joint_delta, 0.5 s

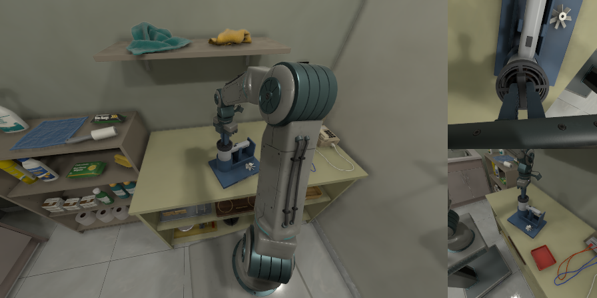R joints 24 19 27 104 -10 59 -113, 528 -13 1037, 0 0 -100, -87 -49 0, 11. Torso joints 508. Camera 3 129 1522, 69 -18 -70, -25 -97 0

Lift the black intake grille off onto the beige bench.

R501495501493504513497489
